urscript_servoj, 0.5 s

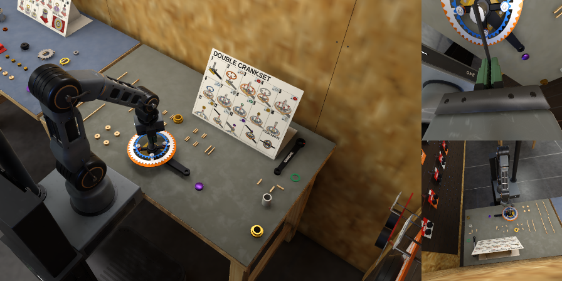R joints 7 -3 141 -1 41 -56, 332 -34 188, 1 -1 -100, 76 -65 1, 4. Torso joints 584. Base. Camera -278 -723 1273, 51 36 -78, 58 -82 0
servoj([0.1179, -0.0499, 2.4597, -0.0177, 0.7226, -0.9702])
rq_move(244)
set_torso([0.584])
set_base([0.000, 0.000, 0.0000])

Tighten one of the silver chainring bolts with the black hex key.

servoj([-0.1407, -0.0208, 2.4543, -0.0018, 0.7046, -1.6134])
rq_move(255)
set_base([0.000, 0.000, 0.0001])
